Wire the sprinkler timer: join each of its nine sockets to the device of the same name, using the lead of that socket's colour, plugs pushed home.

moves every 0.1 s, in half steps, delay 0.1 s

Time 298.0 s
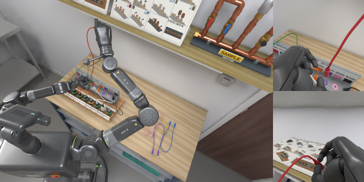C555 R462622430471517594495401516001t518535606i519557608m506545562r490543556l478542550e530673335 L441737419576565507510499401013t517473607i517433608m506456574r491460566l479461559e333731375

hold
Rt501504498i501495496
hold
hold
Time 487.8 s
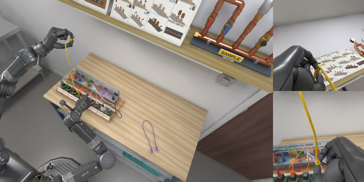C555 R430736391465568564574478564002t518534607i518556608m506545562r490543556l478542551e480746296 L438624406590517539484598493001t518466606i519445608m507455562r490457556l478458551e334693377

hold
hold
R499498498 L491506503498498501500
R503498501500498500500 L485516511494496502500
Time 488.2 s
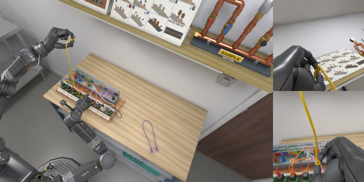C555 R430737391465568564574478564002t518534607i518556608m506545562r490543556l478542551e479746296 L439625406590518539484598493001t518466606i519445608m507455562r490457556l478458551e334693377

R506500506498498501500 L477534526487492506500
R509500510497496503500 L472548537484490508500
R511502513497496503500 L463560546480486509500
R513502515497494503500 L458568552475484508500
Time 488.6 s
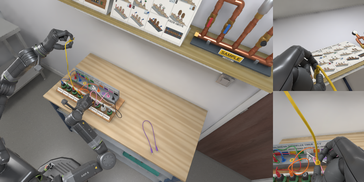C555 R432737393463569563573480565002t518534607i518556608m506545562r489543556l478542551e480746296 L435632411588524542481597485001t518466606i519444608m507455562r490457556l478458551e331697380

R515502514497494503500 L455574555473482509500t500494498i501506497
R515502514497494503500 L456576557473480507500t500493497i501507496e461530517
R515502514497496503500 L457574554473480507500t500494498i501506497
R515502514497496503500 L457574554472480505500t501493497i502507496
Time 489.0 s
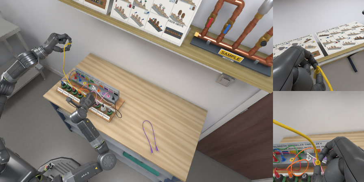C555 R435738396459569559571483569002t518534607i518556608m506545562r489543556l478542551e480747295 L426647423580537547479591465001t518466606i519445608m507455562r490457556l478458551e324704385

R515502514499494503500 L457576556472478503500t501494498i501506497
R515502514497494503500 L457574556472478503500
R515502514496494501500 L457574554471478501500t501495498i500505497
R515500514496494501500 L459572554470476499500
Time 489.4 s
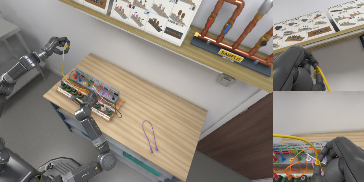C555 R438739399455570556568487572002t518534607i518556608m506545562r489543556l478542551e480747295 L417664436572548550484581444001t518466606i519445608m507455562r490457556l478458551e318711387

R515502512497496503500 L461574549472476499500e487524506
R515502512497496503500e499494503 L468576544472476497500t501494497i501506497e491522505
R515502514497494503500 L480580536473476496500i501505497e499524504
R515500514 L492580526475476496500i501506497
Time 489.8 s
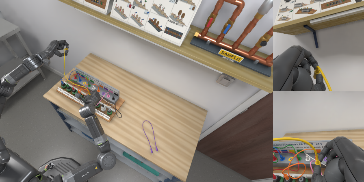C555 R441740402452570552566490575002t518534607i518556608m506545562r489543556l478542551e480746296 L409681447564558550496568427001t518466606i519445608m507455562r490457556l478458551e315717389

R515504514496496501500 L503586516475474496500i501505498
R515502514496494501500 L513584506475474494500i501506497
R517500513497494503500 L516588503477474493500
R517502513497494503500 L516590503477474493500i501505497e532530500
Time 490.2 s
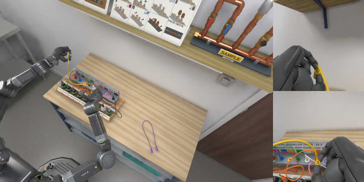C555 R444741406449571548563493577002t518534607i518556608m506545562r489543556l478542551e479745297 L409699451558565550512553416001t518466606i519445608m507455562r490457556l478458551e318723390

R515502514496496501500 L516588503478474490500e534526499
R513502515496496501500 L514586504477474489500
R515502512496496501500 L515588506477472489500
R515502512496494501500 L516586503477472489500
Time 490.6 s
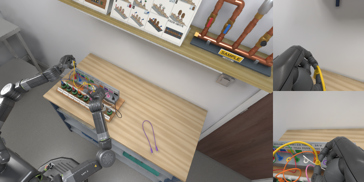C555 R448742409446571544560496580002t518534607i518556608m506545562r489543556l478542551e478745299 L412718452553569549532538413001t518466606i519445608m507455562r490457556l478458551e325729390

R513502513496494501500 L518588503479472488500
R512504511496496501500 L516588503479472488500e547530489
R509506508 L514590504479470488500e548526486
R506506504498500501500 L511588503481470487500
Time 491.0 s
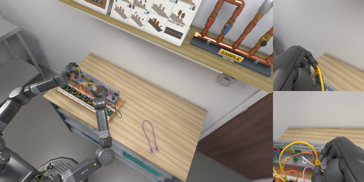C555 R451743411443572540557499582002t518534607i518556608m506545562r489543556l478542551e477744301 L416737453549572548551521417001t518466606i519445608m507455562r490457556l478458551e334736388

R501508502 L509586501483472487500
R500510500 L504580501485474488500
R497510499 L502576499486478490500
R497510499 L501570497491484492500
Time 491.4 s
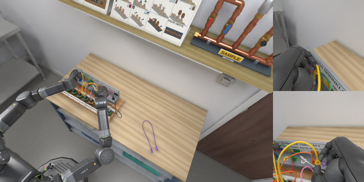C555 R452745412443572539557500582002t518534607i518556608m506545562r489543556l478542551e476744301 L418755454546574549568505427001t518466606i519445608m507455562r490457556l478458551e342743385

R497508499 L499556498
R497508497 L497542499497498499500e501514497
R497504497 L496528499
L496516499
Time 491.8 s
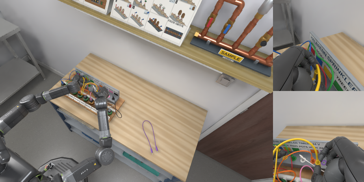C555 R452748412443572540557500582002t518534607i518556608m506545562r489543556l478542551e476746301 L418768454545575549574499432001t518466606i519445608m507455562r490457556l478458551e344749383

R499498498 L499510498500500500500t500493497i501506497
Lt500492496i501508496
Lt501491496i502509495
R498498501 L497504499t501490495i502510494
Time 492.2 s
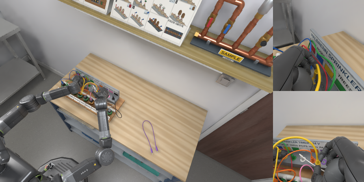C555 R452748412443572540557500582002t518534607i519556608m506545562r489543556l478542551e476746301 L418770454545575549574500432000t517465606i519444608m507455562r490457556l478458551e344749383

Lt501489495i502511494
Lt502488494i502512493
hold
hold
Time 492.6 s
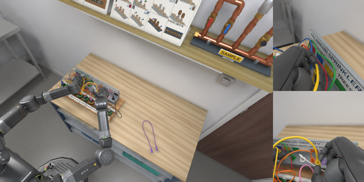C555 R452748412443572540557500582002t518534607i519556608m506545562r489543556l478542551e476746301 L418770454545575549574500432000t517464605i519445608m507455562r490457556l478458551e344749383

hold
L500510500499500498500
L501518502501500496500
L500520500
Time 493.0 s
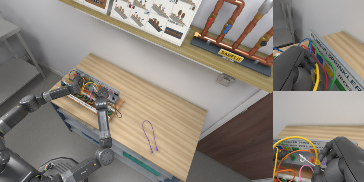C555 R452748412443572540557500582002t518534607i519556608m506545562r489543556l478542551e476746301 L418770454545575549574500432000t517464605i519445607m507455562r490457556l478458551e344749383

L496518501501498497500
Rt500512494 L496516499
L494516500
L493516498
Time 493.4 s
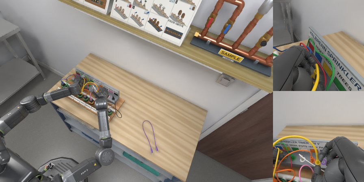C555 R452748412443572540557500582002t518534607i519556609m506545562r489543556l478542551e476746301 L419772455545573551574501432000t517464605i519445607m507455562r490457556l478458551e345751382

L491514499
hold
hold
L496500499
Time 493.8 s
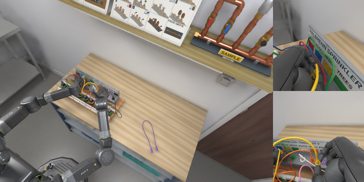C555 R452748412443572540557500582002t517534607i519556609m506545562r489543556l478542551e476746301 L420773455545573551573501432000t517464605i519445607m507455562r490457556l478458551e345751382

L497494499499500498500
L497494497499500498500
L497498497
hold
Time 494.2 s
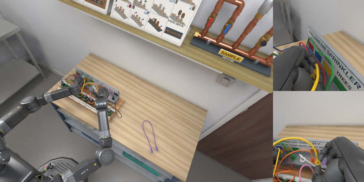C555 R452748412443572539557500582002t517534607i519556609m506545562r489543556l478542551e476746301 L420772455545573550573501432000t517464605i519445607m507455562r490457556l478458551e345751382

hold
L494502500
L490504501
L492506501500498500500
L492508501
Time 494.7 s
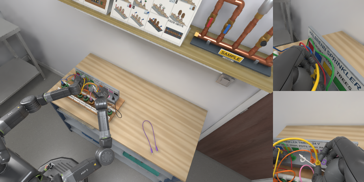C555 R452748412443572540557500582002t517534607i519556609m506545562r489543556l478542551e476746301 L419772455546573550573501432000t517464605i519445607m507455562r490457556l478458551e344751382

L494510500
L494512500
L493512498
L491512499
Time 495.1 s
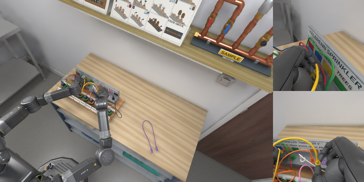C555 R452748412443572540557500582002t517534607i519556609m506545562r489543556l478542551e476746301 L420773455545573551573502432000t517464605i519445607m507455562r490457556l478458551e345751382

hold
hold
L496502499
L497494497
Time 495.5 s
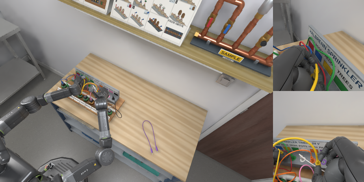C555 R452748412443572540557500582002t517534607i519556609m506545562r489543556l478542551e476746301 L420773455545573551573502432000t518464605i519445607m507455562r490457556l478458551e345751382

L497494497499500498500
hold
hold
hold
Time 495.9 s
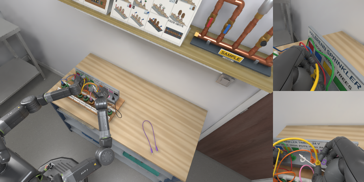C555 R452748412443572539557500582002t517534607i519556609m506545562r489543556l478542551e476746301 L420772455545573551573502432000t517464605i519445607m507455562r490457556l478458551e345751382

hold
L494502500
L490502501499498498500
L490504501
L492508501
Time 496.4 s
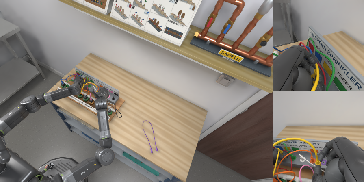C555 R452748412443572540557500582002t517534607i519556609m506545562r489543556l478542551e476746301 L419772455545573551573501432000t517464605i519445607m507455562r490457556l478458551e344751382

L494510500
L493512498
hold
L492512501
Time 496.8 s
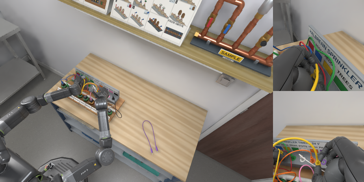C555 R452748412443572540557500582002t517534607i519556609m506545562r489543556l478542551e476746301 L420773455545573551573502432000t517464605i519445607m507455562r490457556l478458551e345752382

hold
Rt502511494i503487491
hold
hold
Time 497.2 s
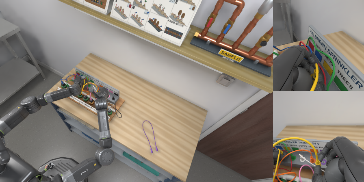C555 R452748412443572540557500582002t517534607i518556609m506545562r489543556l478542551e476746301 L419773455545573551573502432000t518464605i519445607m507455562r490457556l478458551e345752382

hold
hold
L496502499
L497494499
L497494497499500498500
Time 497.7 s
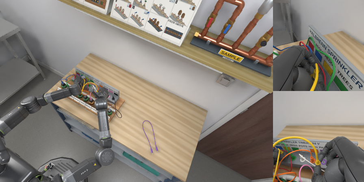C555 R452748412443572540557500582002t517534607i518556609m506545562r489543556l478542551e476746301 L419773455545573551574502432000t518464605i519445607m507455562r490457556l478458551e345752382

hold
hold
hold
hold
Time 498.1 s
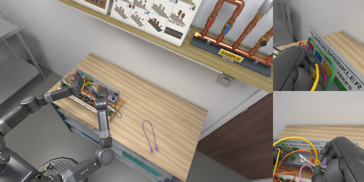C555 R452748412443572540557500582002t517534607i518556609m506545562r489543556l478542551e476746301 L419772455545573551573502432000t517464605i519445607m507455562r490457556l478458551e345751382

L494500500
L492502501497498499500
L492504501
L494506500
L494510500
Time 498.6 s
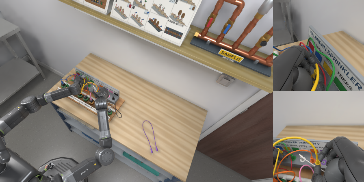C555 R452748412443572540557500582002t517534607i518556609m506545562r489543556l478542551e476746301 L419772455545573550574501432000t517464605i519445607m507455562r490457556l478458551e345751382

L493510498
L493510498
L492512501
hold
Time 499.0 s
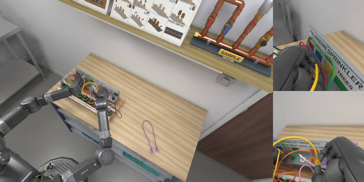C555 R452748412443572540557500582002t517534607i518556609m506545562r489543556l478542551e476746301 L419773455545573551574501432000t517464605i519445607m507455562r490457556l478458551e345752382

hold
L496502499e500496500
L497494499e500492500
L497494499499500498500e501494502
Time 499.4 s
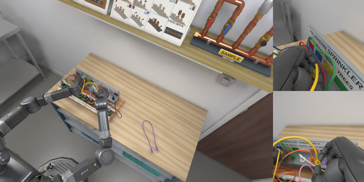C555 R452748412443572540557500582002t517534607i518556609m506545562r489543556l478542551e476746301 L419773455545574551574501432000t518464605i519445607m507455562r490457556l478458551e345751382

hold
hold
L493496498
L491496499
